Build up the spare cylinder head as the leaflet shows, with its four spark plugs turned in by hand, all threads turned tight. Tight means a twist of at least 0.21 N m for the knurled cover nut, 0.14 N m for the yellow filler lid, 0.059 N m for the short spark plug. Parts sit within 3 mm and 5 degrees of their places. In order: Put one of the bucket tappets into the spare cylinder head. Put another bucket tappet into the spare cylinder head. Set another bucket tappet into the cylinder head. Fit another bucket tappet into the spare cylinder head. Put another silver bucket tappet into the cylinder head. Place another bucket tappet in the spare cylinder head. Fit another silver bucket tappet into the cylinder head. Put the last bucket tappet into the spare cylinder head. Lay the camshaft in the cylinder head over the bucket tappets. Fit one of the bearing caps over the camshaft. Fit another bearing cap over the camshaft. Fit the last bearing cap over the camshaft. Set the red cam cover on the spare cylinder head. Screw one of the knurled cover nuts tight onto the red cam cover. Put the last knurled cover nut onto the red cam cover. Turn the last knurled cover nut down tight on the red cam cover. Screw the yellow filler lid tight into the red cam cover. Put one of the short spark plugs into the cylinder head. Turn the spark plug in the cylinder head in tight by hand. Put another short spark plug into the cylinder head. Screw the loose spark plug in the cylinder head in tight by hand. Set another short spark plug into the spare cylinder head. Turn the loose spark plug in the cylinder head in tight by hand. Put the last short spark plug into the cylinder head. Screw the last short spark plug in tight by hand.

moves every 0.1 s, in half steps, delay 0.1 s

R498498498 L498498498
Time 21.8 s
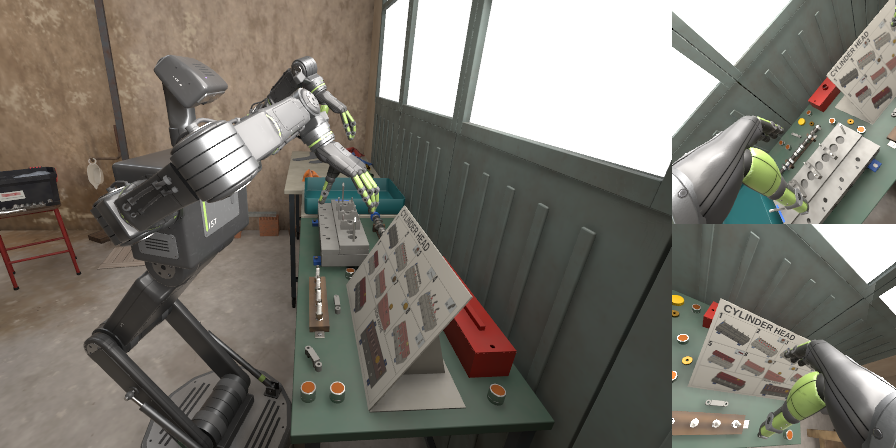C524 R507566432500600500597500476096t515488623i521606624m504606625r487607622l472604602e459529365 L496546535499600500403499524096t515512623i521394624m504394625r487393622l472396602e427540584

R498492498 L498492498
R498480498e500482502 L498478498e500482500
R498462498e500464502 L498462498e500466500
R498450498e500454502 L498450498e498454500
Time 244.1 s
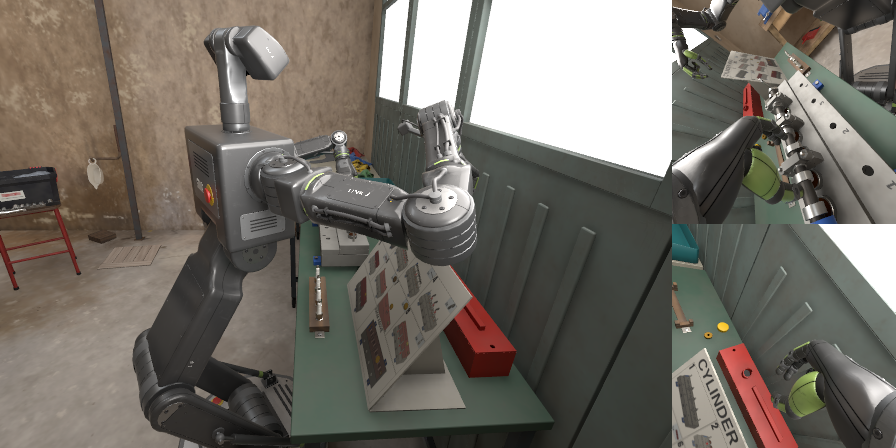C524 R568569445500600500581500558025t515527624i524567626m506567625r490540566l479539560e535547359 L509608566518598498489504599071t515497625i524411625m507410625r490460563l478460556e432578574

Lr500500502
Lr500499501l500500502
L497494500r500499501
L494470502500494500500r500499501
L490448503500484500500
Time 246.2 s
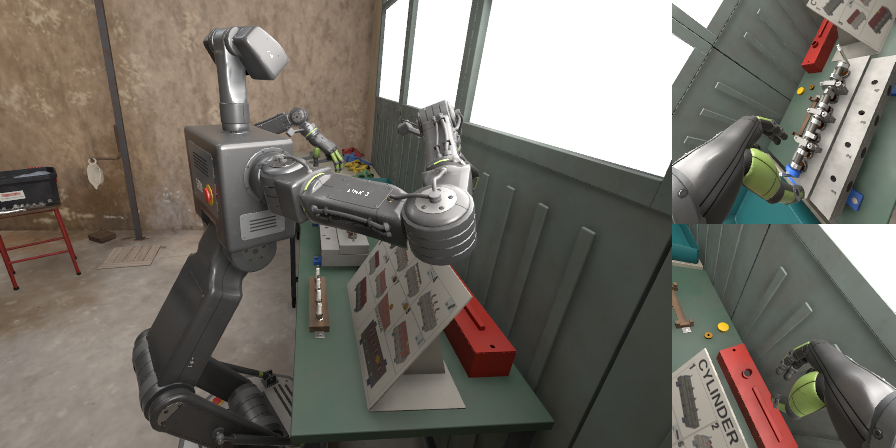C524 R568569445500600500581500558025t515527624i524567626m506567625r490540566l479539560e535547359 L491585572511598514410504543072t515497624i524410625m507410625r490460566l478460559e395566577

L476478505500464500500
L476478505500462500500
L476478505500462500500
L476478505500464500500
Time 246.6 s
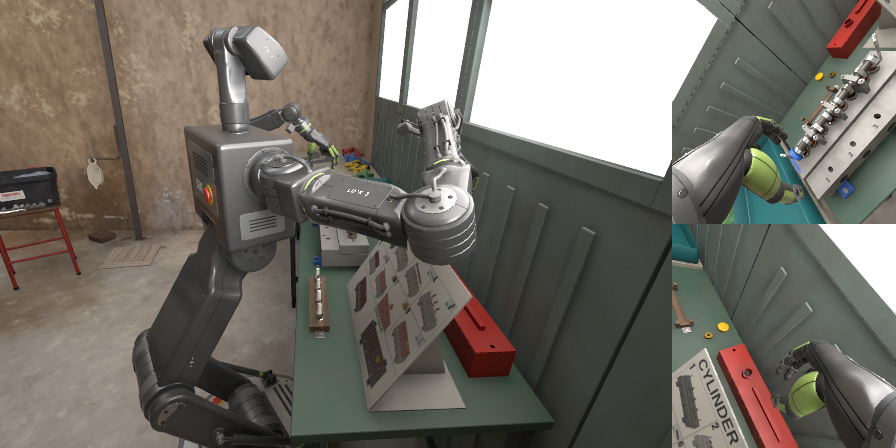C524 R568569445500600500581500558025t515527624i524567626m506567625r490540566l479539560e535547359 L485580574506598517401504512072t515497624i524410625m507410625r490460566l478460559e390563577

L475478504498464501500
L475478504498462501500
L476478505500462500500
L476478505500464500500
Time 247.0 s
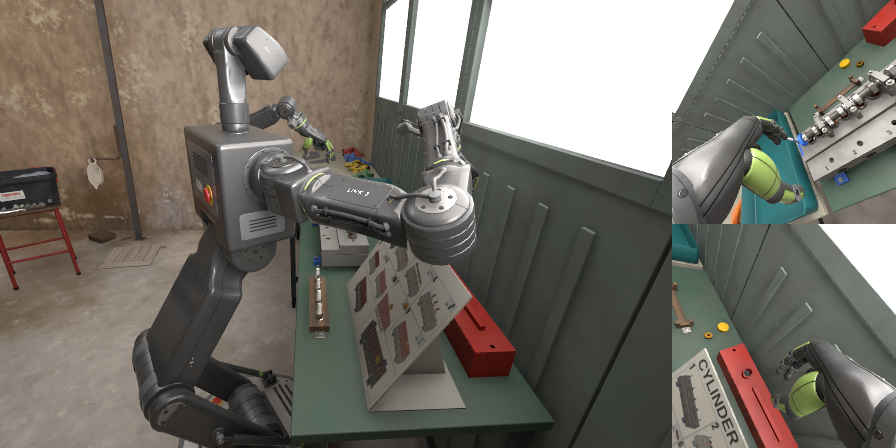C524 R568569445500600500581500558025t515527624i524567626m506567625r490540566l479539560e535547359 L480576575500598518401503484072t515497624i524410625m507410625r490460566l478460559e388560576

L476478505500464500500
L476478505500464500500
L476478505500466500500
L478480504500466500500
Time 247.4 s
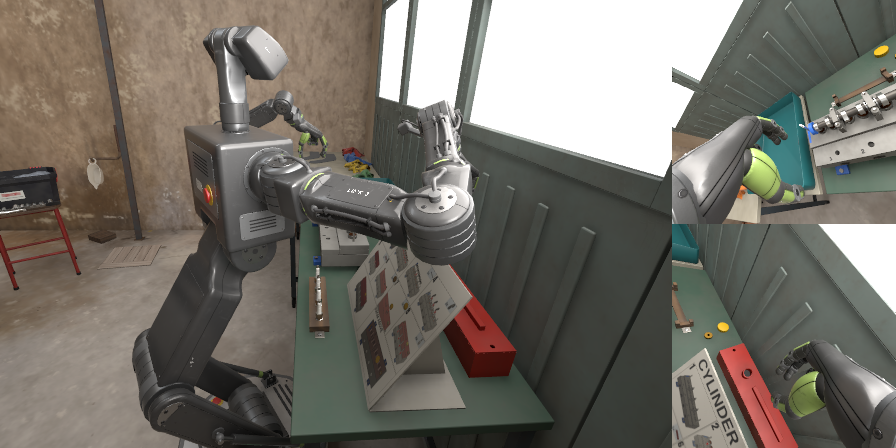C524 R568569445500600500581500558025t515527624i524567626m506567625r490540566l479539560e535547359 L475571577496598517410504458072t515497624i524410625m507410625r490460566l478460559e389559577

L482484503500474500500
L487488503500482500500
L492494499501490502500
hold
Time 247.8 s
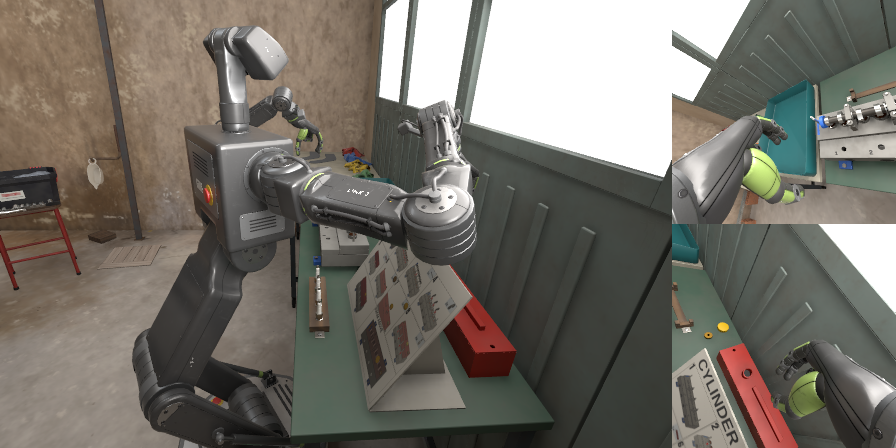C524 R568569445500600500581500558025t515527624i524567626m506567625r490540566l479539560e535547359 L472569578493598516419504442072t515497624i524410625m507410625r490460566l478460559e391558577

L497498500500500500500
hold
hold
hold
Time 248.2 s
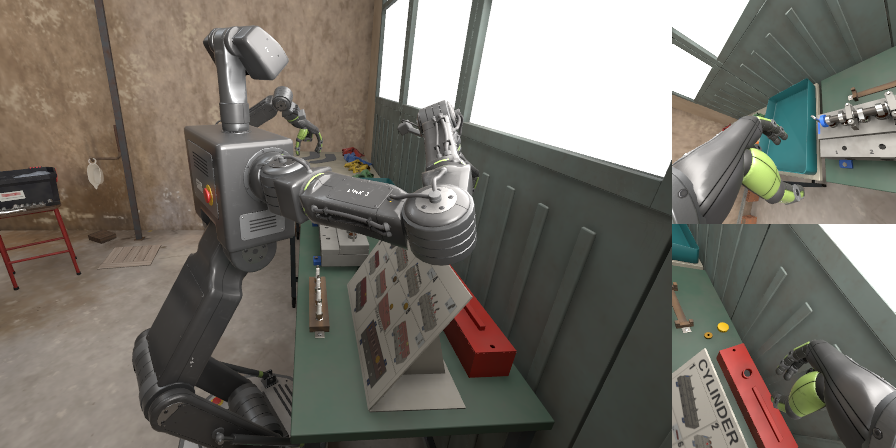C524 R568569445500600500581500558025t515527624i524567626m506567625r490540566l479539560e535547359 L471569578493598517419504442072t515497624i524410625m507410625r490460566l478460559e391558577

L499498498 B500500495
B500500487
B500500477
B500500468
B500500459
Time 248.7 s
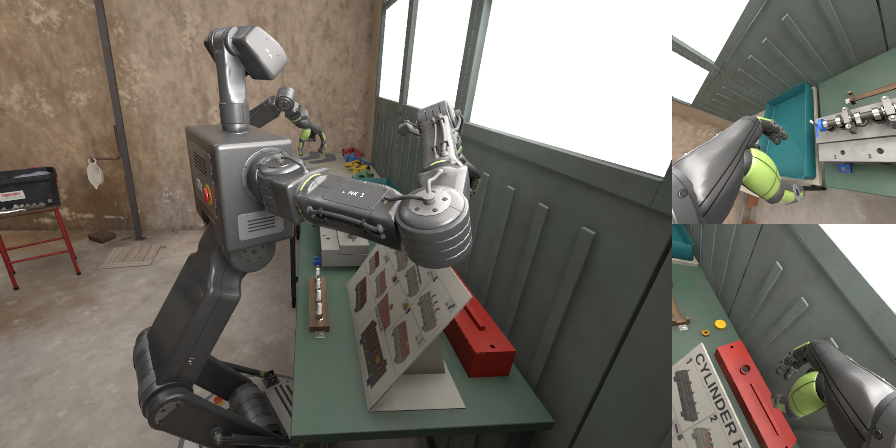C524 R568569442500600500583500556025t515527624i524567626m506567625r490540566l479539560e532547356 L475569577493598517417504444072t515497624i524410625m507410625r490460566l478460559e396558579

B500500451
B500499445
B500499438
B500500433
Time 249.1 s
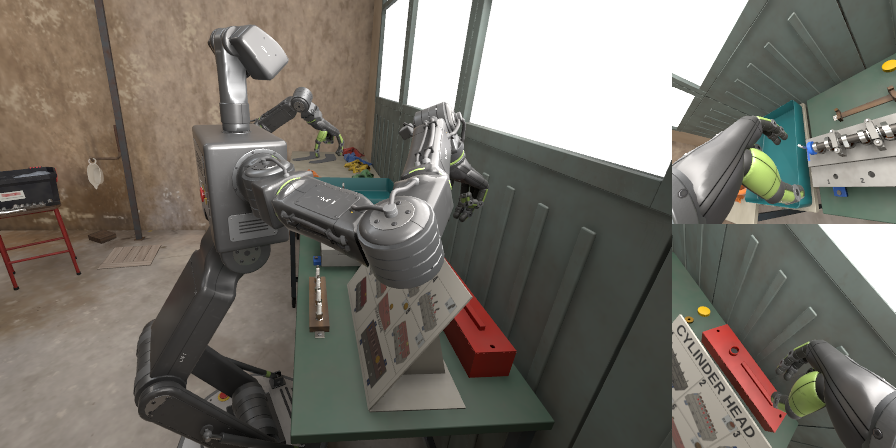C524 R565568421500600500590500543025t515527624i524567626m506567625r490540566l479539560e517547343 L494569569496598518410504457072t515497624i524410625m507410625r490460566l478460559e415558583

B500500428
B500499424
B500499421
B500500419
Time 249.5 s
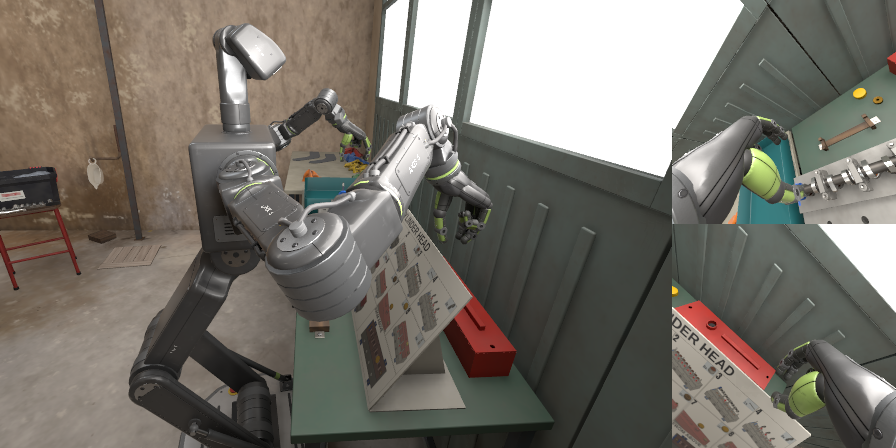C524 R557569397500600500597500525025t515527624i524567626m506567625r490540566l479539560e492547328 L515569556499598518403504475072t515497624i524410625m507410625r490460566l478460559e444558585

B500500420
B500500420
B500499422
B500499425
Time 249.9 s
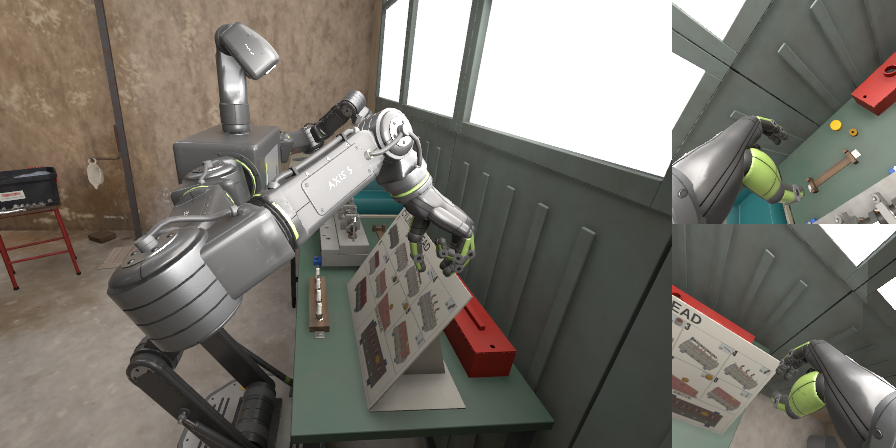C524 R538569366500600500600500498025t515527624i524567626m506567625r490540566l479539560e461547318 L541569530504598518400504502072t515497624i524410625m507410625r490460566l478460559e477558578

B500500429
B500500434
B500500441
B500500448
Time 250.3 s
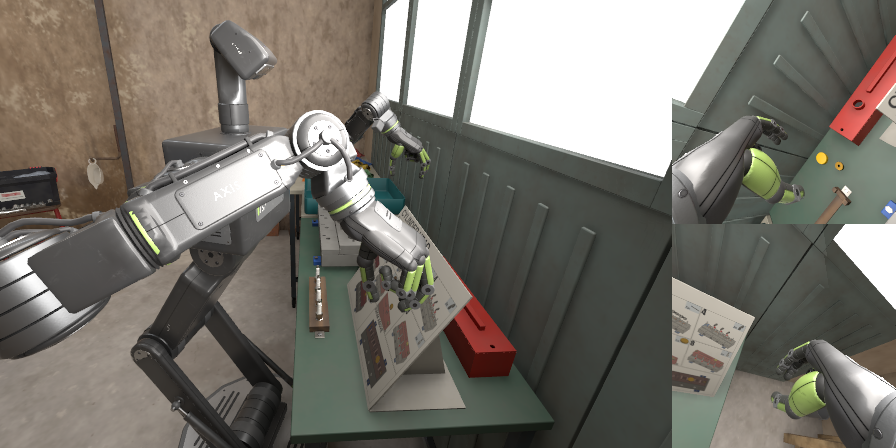C524 R520569348500600500598500478025t515527624i524567626m506567625r490540566l479539560e431547315 L554568508507598517402504522072t515497624i524410625m507410625r490460566l478460559e504558566

B500500455
B500499464
B500499472
B500500481
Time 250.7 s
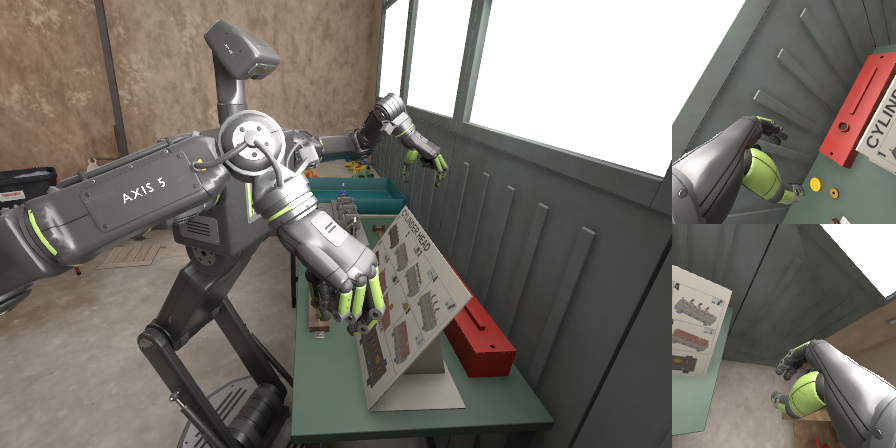C524 R502569335500600500593500463025t515527624i524567626m506567625r490540566l479539560e412547317 L562569488510598515407504537072t515497624i524410625m507410625r490460566l478460559e520558555

B500500491
hold
hold
hold
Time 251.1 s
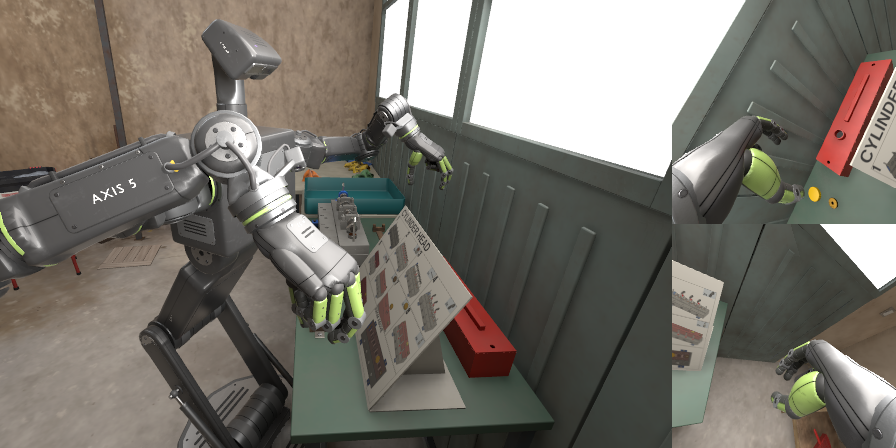C524 R498569333500600500591500459025t515527624i524567626m506567625r490540566l479539560e407547318 L564569483511598515409504541072t515497624i524410625m507410625r490460566l478460559e523558552

hold
L498496498500508500500
L499492496500516502500
L499488494501524504500
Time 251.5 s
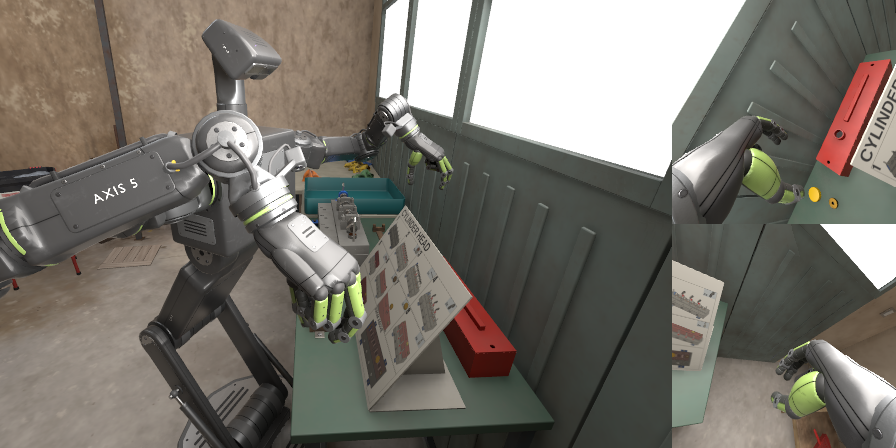C524 R498569333500600500591500459025t515527624i524567626m506567625r490540566l479539560e408547318 L564568483511598515410504543072t515497624i524410625m507410625r490460566l478460559e523558553

L501486492501530504500
L501486490501534504500
L500486488501536506500
L500486488501536506500
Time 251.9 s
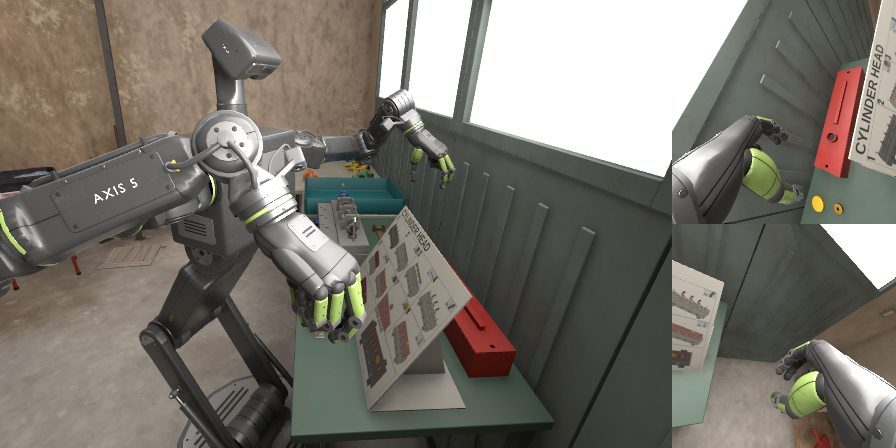C524 R498569333500600500591500459025t515527624i524567626m506567625r490540566l479539560e408547318 L564566481510599513421500561072t515497624i524410625m507410625r490460566l478460559e523558553

L500486488501536504500
L501486490501536504500
L501486490502538504500
L501486490502536504500
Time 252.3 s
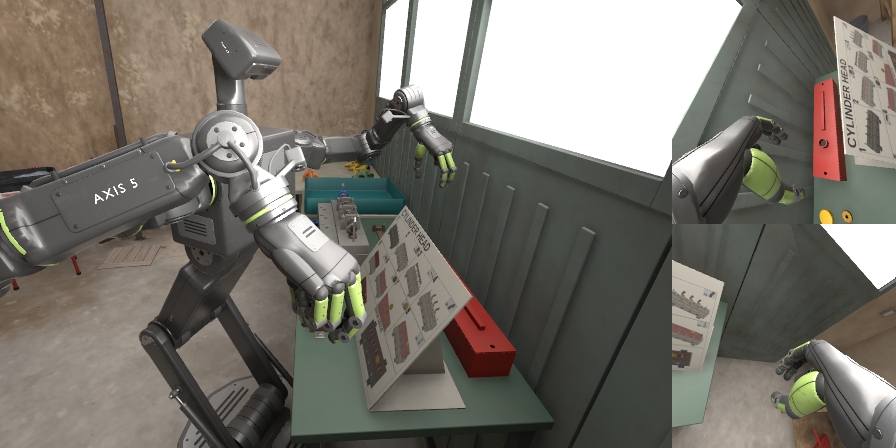C524 R498569333500600500591500459025t515527624i524567626m506567625r490540566l479539560e408547318 L565563478510599511441497580072t515497624i524410625m507410625r490460566l478460559e525558550

L500486488503536506500
L502486488505536505500
L502488488504536503500
L500486488504536503500
